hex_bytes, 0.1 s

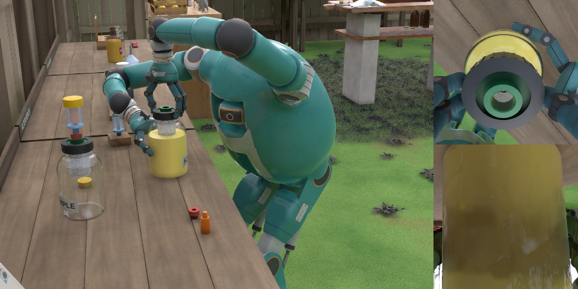R -164 575 1632, 65 42 -63, 69 1 72, 109, tips 0 -64 146, 12 62 147, -12 62 147. L -159 459 1626, 0 100 1, -86 -1 50, 71, tips 0 42 146, 12 -46 147, -12 -45 147. Base. Camera 657, -1 33 94, 100 2 0

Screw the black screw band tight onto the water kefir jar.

8008008008008008004128008008008008008008008008008008008008057FCA6F9118007EF7FF800800800800800800800800800
